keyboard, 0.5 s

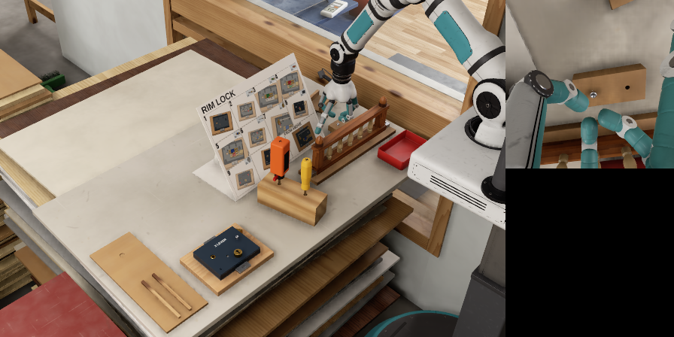R 278 1251 1753, 0 100 1, 94 0 -35, 16, tips 0 -16 133, 111 -36 131, 10 14 132, -10 13 132, -113 -36 129. Base. Camera 1303, 0 64 77, 100 0 0

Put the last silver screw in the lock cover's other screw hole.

> d4 f20 w1 e1 x1
